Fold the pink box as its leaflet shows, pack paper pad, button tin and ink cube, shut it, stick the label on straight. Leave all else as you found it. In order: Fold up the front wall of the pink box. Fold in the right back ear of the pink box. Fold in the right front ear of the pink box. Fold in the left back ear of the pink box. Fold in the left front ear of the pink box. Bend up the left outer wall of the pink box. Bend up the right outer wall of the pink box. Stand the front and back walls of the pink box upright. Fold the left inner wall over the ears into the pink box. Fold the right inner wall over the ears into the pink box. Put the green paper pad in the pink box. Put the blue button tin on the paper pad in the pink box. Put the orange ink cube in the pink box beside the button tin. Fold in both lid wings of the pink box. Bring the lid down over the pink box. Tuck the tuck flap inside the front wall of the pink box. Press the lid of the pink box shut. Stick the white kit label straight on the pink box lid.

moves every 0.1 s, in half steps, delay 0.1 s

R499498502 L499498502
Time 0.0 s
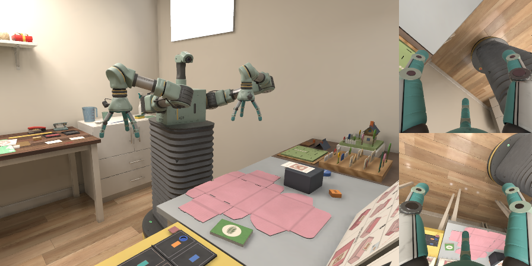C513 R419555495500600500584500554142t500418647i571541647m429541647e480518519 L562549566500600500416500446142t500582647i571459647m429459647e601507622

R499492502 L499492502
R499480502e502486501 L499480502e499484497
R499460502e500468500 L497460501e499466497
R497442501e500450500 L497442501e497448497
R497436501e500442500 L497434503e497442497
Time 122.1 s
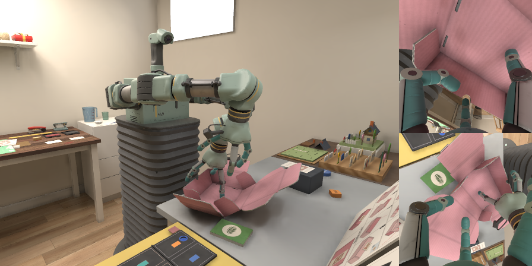C513 R524562419490597521508480598102t500466646i595555629m471517646e464507435 L510597464482596522555529422109t500587645i517491608m429459646e548524514

Lt500498501
Lt500499500
Lt500501500
Lt500502499
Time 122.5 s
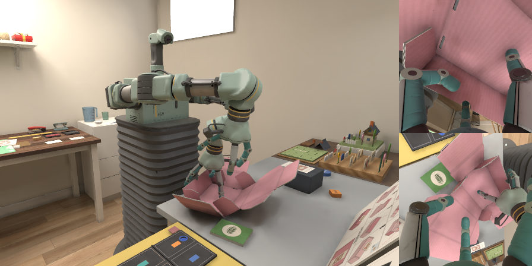C513 R524562419490597520508480598102t500466646i595555629m471517646e464507436 L509600465487597518557522421109t500587645i517491608m429459646e548525514

Lt500503499
Lt500503499m504502500
Lm508504502
Lm517509505
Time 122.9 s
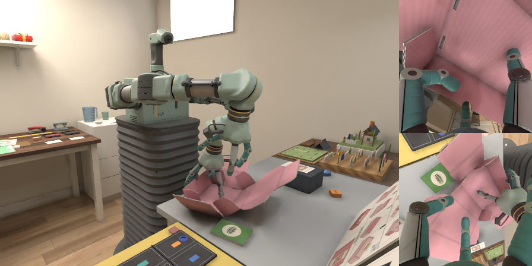C513 R524562419490597520508480598102t500466646i595555629m471517646e464507436 L509600465487598518557522421109t500589645i517491608m431461646e548525514

Lt500499500m517510504
Lt500498500m517510503
Lt500496500m517510502
Lt500495501m517510500
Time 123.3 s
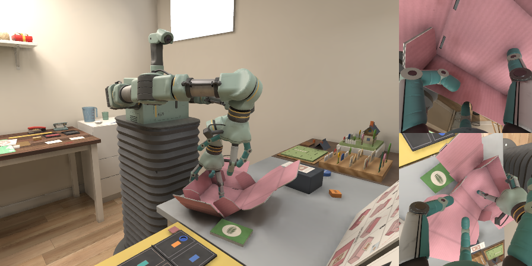C513 R524562419490597521508480598102t500466646i595555629m471517646e464507436 L509600464487598518557522421094t500589644i517491608m450471651e548525514

Lt500496502m517510499
Lt500496503m517509498
Lt500490506m513508497
Lt500489506m513507496
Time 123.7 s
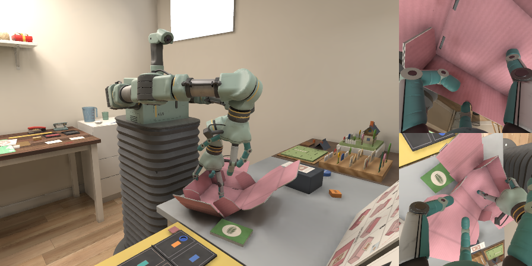C513 R524562419490597520508480598102t500466646i595555629m471517646e464507435 L509600464487598518557522421078t500587645i517491608m470483650e548525514

Lt500491505m513508495
Lt500496502m514508495
L497506508505500504500t500499500m514508494
Lt500502498
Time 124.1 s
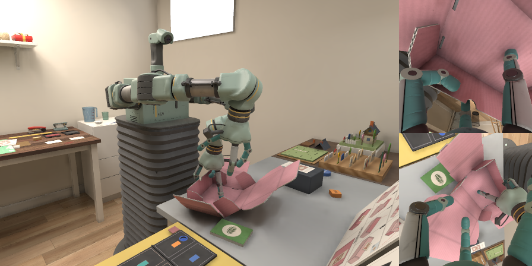C513 R524562419490597521508480598102t500466646i595555629m471517646e464507435 L509600464487598517557521421071t500587646i517491608m479488647e548525514

Lt500503496m510505495
hold
R496498511500504500500 L504502508505504504500
R495498521500508500500 L506502513505506504500
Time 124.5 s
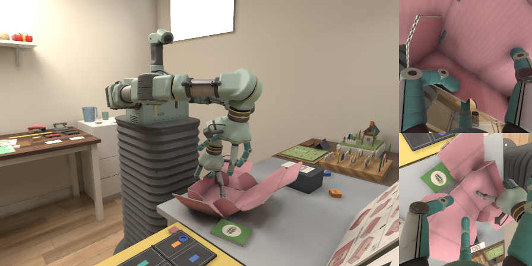C513 R524562419490597521508480598102t500466646i595555629m471517646e464507436 L509601465487598518558522421070t500592641i517491608m485491644e548525514

R492498529501510498500 L515500524505510504500
R493498533501512498500 L521500537503514503500t500485508m488494504
R492498535501514498500 L531500551503518503500t500485508m484492505
R494498536500514500500 L538502562504520501500t500485508m483492505
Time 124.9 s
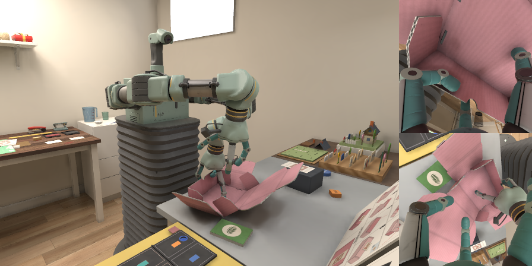C513 R523562422492597521513480597102t500466646i595555629m471517646e461507433 L511600467488598518553522418072t500591642i517491608m481489646e550525516

R493498538502514501500 L543504570506522502500m491496502
R494498536502514501500 L547506573508524503500m503501499
R494500536503514499500 L548506574508524503500m508504498
R493498533503514499500 L547506571508524503500m511505497
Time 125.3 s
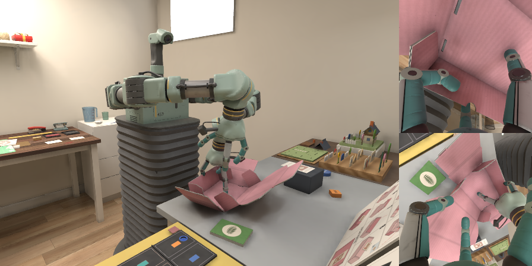C513 R522562428494597522521479596102t500466646i595555629m471517646e457508431 L517600476491598519543521412075t500585646i517491608m471484649e557522522

R493498533501512498500 L545506566508524503500m515508495
R492496535501512498500 L540504561508520503500m516508494
R492498535501514498500 L532504549508516503500m515508493
R495498534503514499500 L522504539508512503500
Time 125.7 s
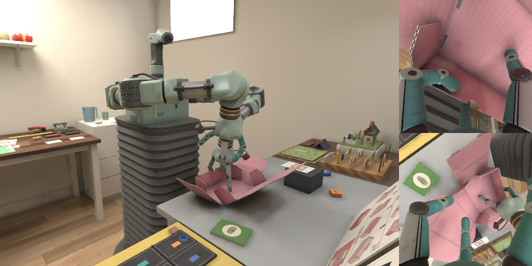C513 R521562433496597523527479594102t500466646i595555629m471517646e454510429 L524600485493598520532521407067t500585646i517491608m483489646e563520529

R495498526 L514510526m505504497
R497498516 L509516518
R497498508500502500500 L504518512
Lm492497503
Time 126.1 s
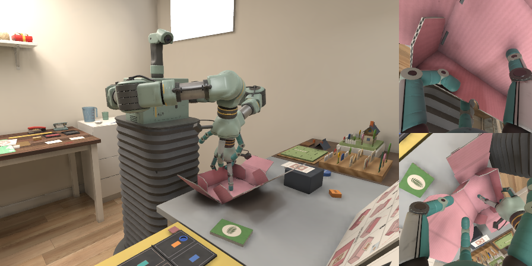C513 R521562436498597524532478592102t500466646i595555629m471517646e452511428 L526600488494598519527520406066t500587645i517491608m486491644e566520533

Lm485493505
Lm483493505
Lm493497502
Lm503501499
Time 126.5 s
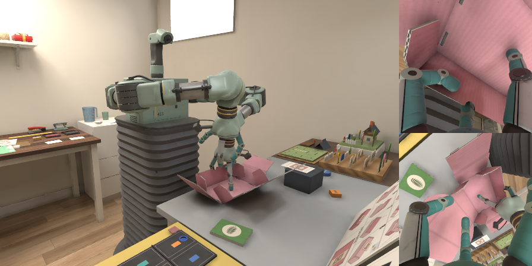C513 R521562436498597524532478592102t500466646i595555629m471517646e452512428 L526601488494598518527519405076t500587645i517491608m472485649e566520533

Lm507503498
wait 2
R501500504
Lm503501499
Lm505502499
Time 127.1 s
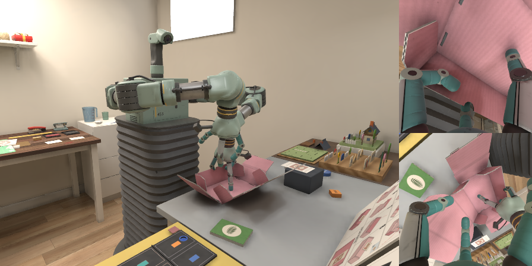C513 R521562436498597524532478592102t500466646i595555629m471517646e452512428 L526601488494598518527518405072t500587645i517491608m477487647e566520533

Lm506503498
Lm506503498
hold
hold
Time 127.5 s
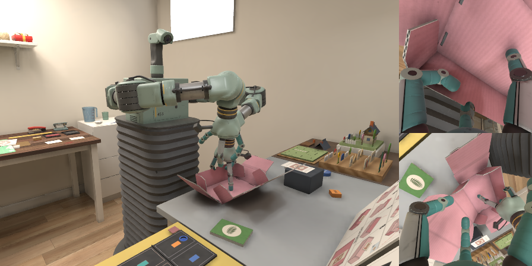C513 R521562437498597524532478592102t500466646i595555629m471517646e452512428 L526601488494598518527518405070t500587645i517491608m480488646e566520533

Lm503502499
Lm501502499
Lm507505501
hold
hold
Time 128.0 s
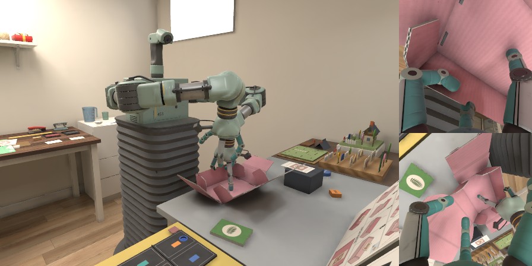C513 R521562437498597524532478592102t500466646i595555629m471517646e452512428 L526601488494598518527518405069t500587645i517491608m481489648e566520533

Lm505504499
hold
hold
hold
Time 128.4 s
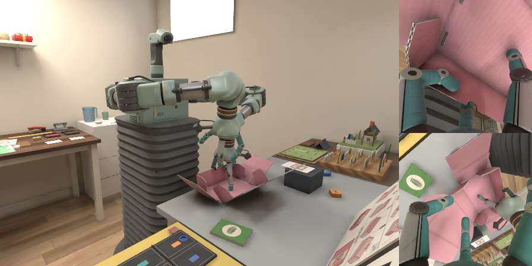C513 R521562437498597524532478592102t500466646i595555629m471517646e452512428 L526601488494598518527519406068t500588645i517491608m484490649e566520533

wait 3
R497528503501504503500
R494558506501508504500
R490586509502512507500
R489592509502512507500
R491568507
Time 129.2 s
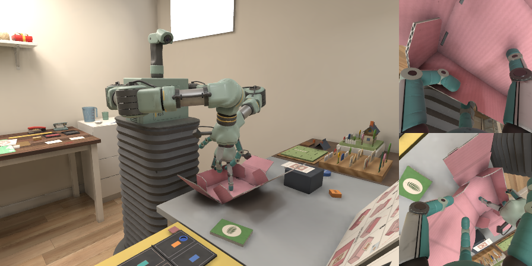C513 R520569437497597524535478591102t500466646i595555629m471517646e451516427 L526601488494598518527519406068t500588645i517491608m484491649e566520533

R494540504501506503500
R499514504
hold
hold
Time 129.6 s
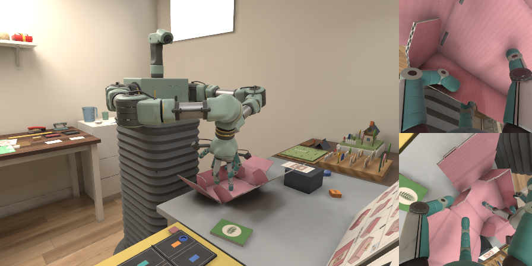C513 R519578438496597526539478589102t500466646i595555629m471517646e451522427 L526601488494598518527518406068t500587645i517491608m484491649e566520533

hold
Lm512507495
hold
hold
hold
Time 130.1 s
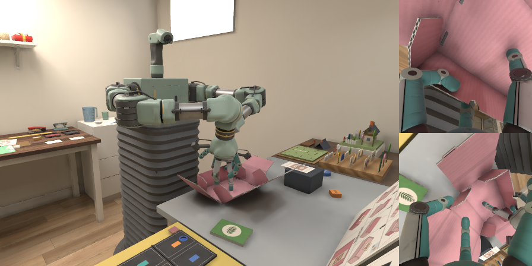C513 R519578438496597526540478589102t500466646i595555629m471517646e451522427 L526601488494598518527519406065t500588645i517491608m486492648e566520533

hold
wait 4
R499520508
R497540514
R496554518499502502500
